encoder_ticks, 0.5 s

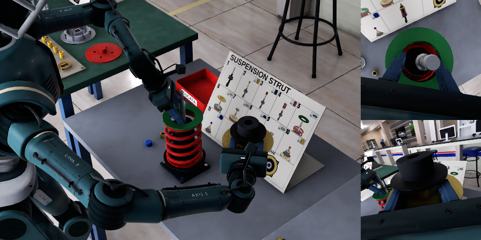R joints 71 62 -87 68 8 58 -110, 590 -300 1085, 47 88 0, 88 -47 0, 54. L joints 83 21 -97 104 52 -71 -109, 498 -1 962, 48 -15 -87, -32 -95 -1, 56. Torso joints 448. Base. Camera 147 -1304 2022, 20 75 -63, 96 -29 -4
2851,2754,1059,2821,2138,2703,797,54,2989,2292,949,3227,2645,1235,810,56,448,0,0,2048

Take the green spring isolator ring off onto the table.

2851,2756,1061,2825,2140,2702,796,42,3066,2300,1011,3251,2747,1172,780,62,448,0,0,2048
